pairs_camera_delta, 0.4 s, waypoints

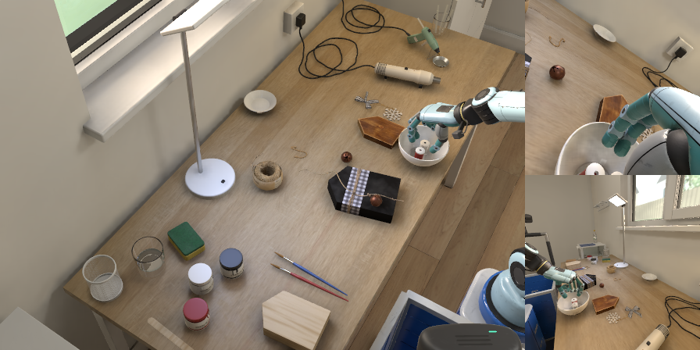R 477 -97 1735, -5 61 79, -72 -56 39, 45, tips 18 24 148, 28 88 149, 7 87 149, -12 48 78, -26 47 71. Camera 1346, 0 -65 -76

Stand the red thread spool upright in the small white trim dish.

position x=-2 y=+28 z=+35 grip=-14 thumb thumb_x=+0 thumb_y=+8 thumb_z=+0 index index_x=+0 index_y=-7 index_z=+0 middle middle_x=+0 middle_y=-8 middle_z=-1 ring ring_x=+0 ring_y=+0 ring_z=+1 little little_x=+0 little_y=+0 little_z=+0
